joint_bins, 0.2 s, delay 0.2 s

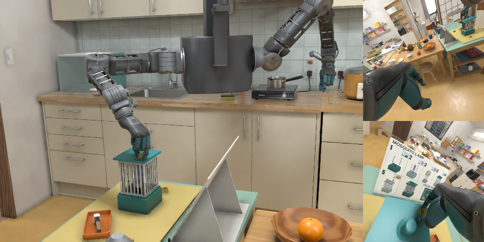R joints 96 72 -109 94 -71 42 151, 566 -365 227, 0 0 -100, 75 66 0, 10, tips 14 29 124, 15 63 125, 7 45 63, -10 42 56. L joints -17 147 -116 120 49 84 23, -17 546 332, -2 -17 -98, -99 17 0, 23, tips 15 -20 124, 15 -73 125, 7 -43 74, -10 -40 66. Torso joints 387. Base. Camera 1837 -310 644, -97 7 -23, 8 100 -3

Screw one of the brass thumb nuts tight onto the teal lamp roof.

128 128 128 128 128 128 128 0 126 121 131 126 136 131 128 128 128 128 128 128 128 128 128 128 128 128 128 62 128 128 128 128 128 128 128 128 128 128 128 128 128 128 128 128
